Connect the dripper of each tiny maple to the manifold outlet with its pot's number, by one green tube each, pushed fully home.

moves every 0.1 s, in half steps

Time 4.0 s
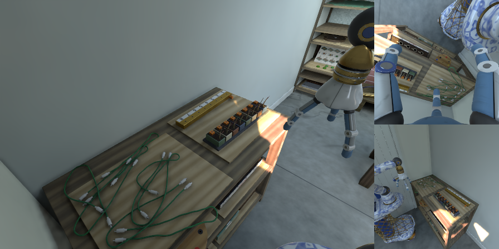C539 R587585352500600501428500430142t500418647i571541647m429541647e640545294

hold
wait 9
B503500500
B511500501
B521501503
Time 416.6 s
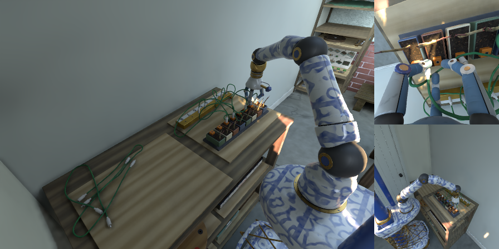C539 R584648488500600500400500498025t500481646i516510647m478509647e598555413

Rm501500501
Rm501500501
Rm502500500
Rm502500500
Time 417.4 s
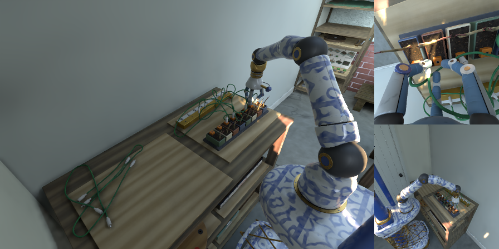C539 R585648488500600500400500498022t500481646i516510647m483509647e598555413

Rt500504501i495497500m505497500
Rt500505500i495497500m505497500
Rt500506500i495497500m505497500
Rt500506500i495497500m505497500
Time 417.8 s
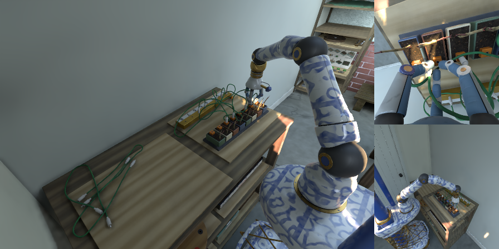C539 R585648488500600500400500498009t500487647i511506647m489506647e598555413

Rt500506500i495497500m505497500
Rt500507499i495497499m505497499
Rt500507499i495496499m505497499
Rt500506499i495497499m505497499
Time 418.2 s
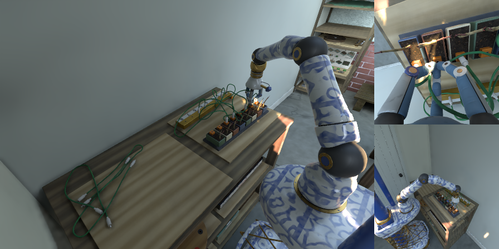C539 R585648488500600500400500498000t500492648i507504648m493504648e598555413

Rt500506499i494496499m505497499
Rt500507499i493496499m506496499
Rt500506497i494496496m506496496
Rt500511495i488493493m512493493
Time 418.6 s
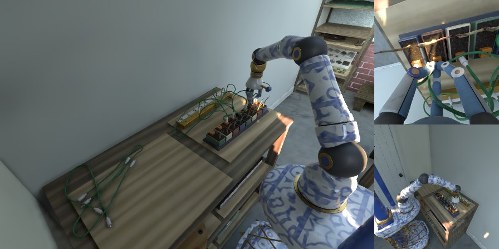C539 R585648488500600500400500498000t500493649i506504649m494504649e598555413

Rt500515492i482489488m517490489
Rt500516491i481488487m519489488
hold
hold
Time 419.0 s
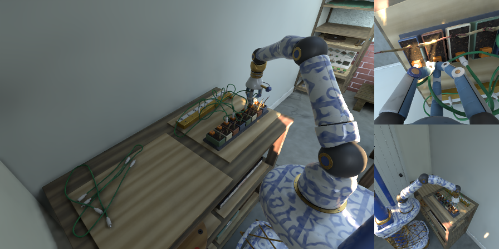C539 R585648488500600500400500498000t500495648i506504649m494504648e598555413

hold
hold
hold
hold
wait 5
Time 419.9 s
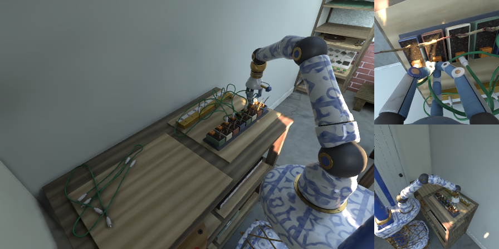C539 R585648488500600500400500498000t500495648i506504649m495504648e598555413

hold
hold
hold
hold
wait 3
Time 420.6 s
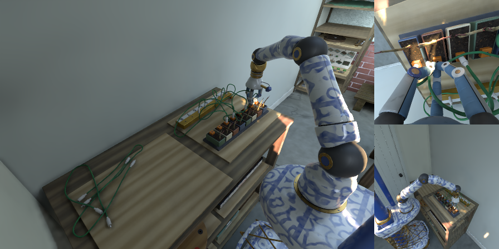C539 R585648488500600500400500498000t500495648i506504649m495504648e598555413

hold
hold
hold
hold
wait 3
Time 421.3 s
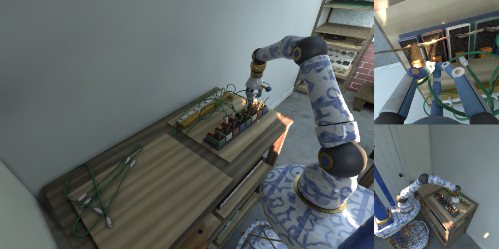C539 R585648488500600500400500498000t500495648i506504649m495504648e598555413

hold
hold
hold
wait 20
Rt500496499i503501500m497501500
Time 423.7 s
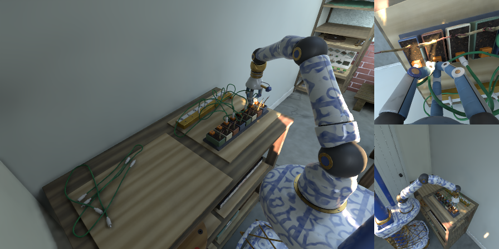C539 R585648488500600500400500498000t500494648i506504649m494504648e598555413

hold
Rt500496499i503502500m497501500
Rt500496499i503502500m497501500
hold
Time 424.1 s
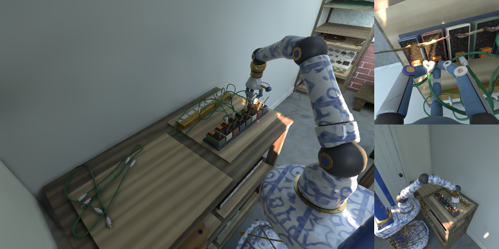C539 R584648488500600500400500498003t500490647i509505649m493505648e598555413

Rt500496499i501500499m498501499
Rt500496499i499499499m499500499
Rt500496499i499499498
Rt500495500i499499499
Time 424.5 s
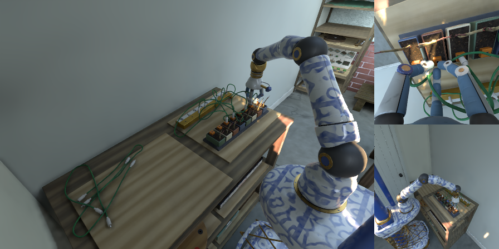C539 R584648488500600500400500498007t500484645i509505647m492505646e598555413

Rt500494500
Rt500493501
Rt500494501
hold
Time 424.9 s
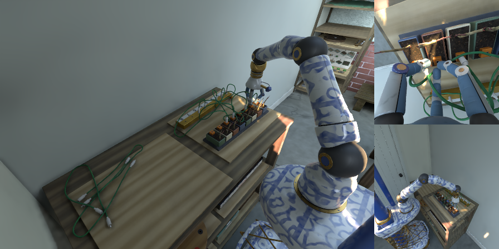C539 R584648488500600500400500498012t500477646i509505647m492505646e598555413

hold
R498488504500508500500
R499478510500516500500
R501482514500514500500
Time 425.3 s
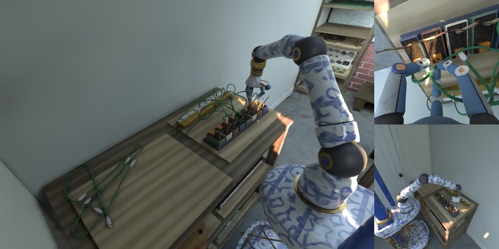C539 R584645489500600500400500505013t500476646i509505647m492505646e597555413

R503494516
R503502512
R501502508
hold
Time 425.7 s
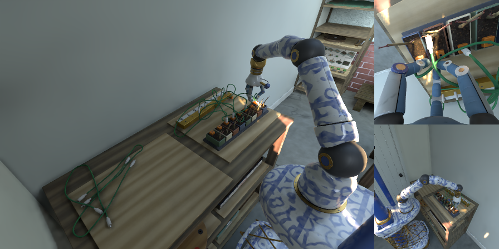C539 R585645491500600500400500506013t500476646i509505647m492505646e597557415

hold
hold
hold
hold
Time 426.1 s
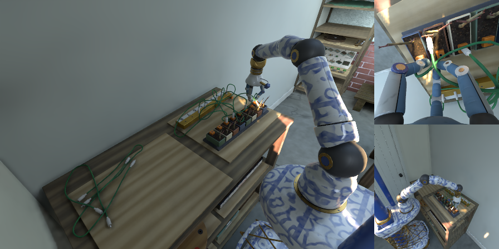C539 R585645491500600500400500506013t500476646i509505647m492505646e597557415

hold
R500486500500502500500
R498474498500504500500
R496468498500506498500
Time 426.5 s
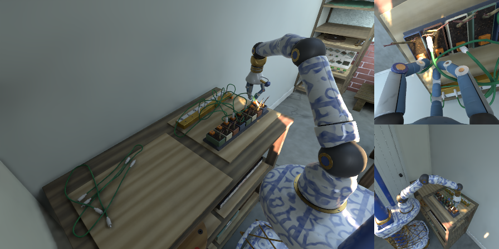C539 R585642491500600500400500507013t500476646i509505647m492505646e597556414

R496468500498508496500
R494468502497510492500
R494468504499512490500
R494470504499512488500
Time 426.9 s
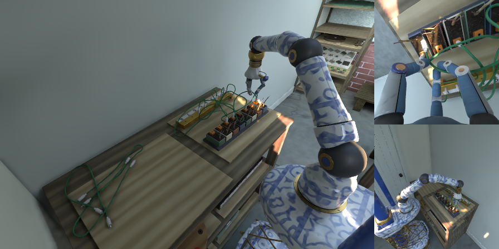C539 R584636492505600499401505514013t500475647i509505647m492505646e595557414

R495470506497512488500
R495474506497510490500
R496480504499508492500
R498488504499506494500
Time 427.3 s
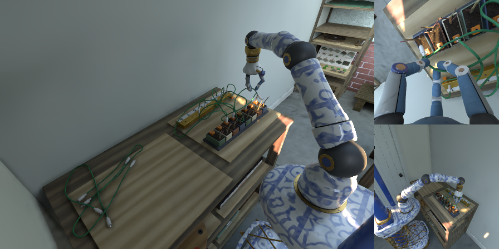C539 R583630493512599497403513522013t500475647i509505647m491505647e592559415

R498494502
hold
hold
hold
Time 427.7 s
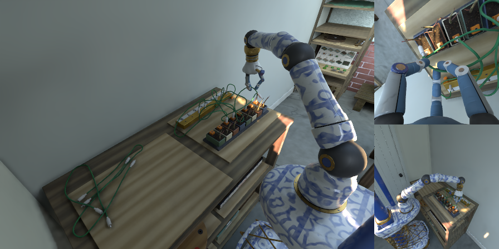C539 R583630493513599497404514523013t500475647i509505647m491505647e591560416

hold
Rt500504500i498499500m502499500
hold
hold
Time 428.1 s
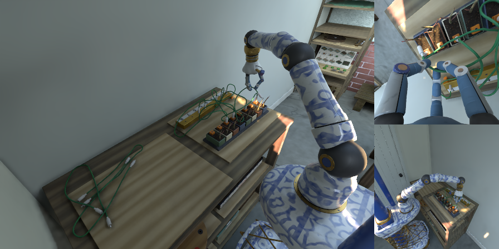C539 R583630493513599497404514523009t500479647i508504647m492504647e591560416

hold
hold
hold
hold
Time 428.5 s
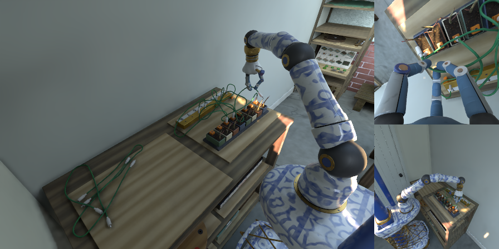C539 R583630493513599497404514523009t500479647i508504647m493504647e591560416

hold
hold
R507486507501490492500
R515472515501478484500
R522468520498470480500
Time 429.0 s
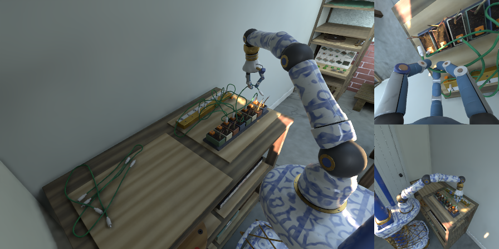C539 R584627495519598498403519515009t500479647i508504647m493504647e590562416

R528470522498470478500
R536476523500474480500
R542482521502480480500
R548488520502484482500
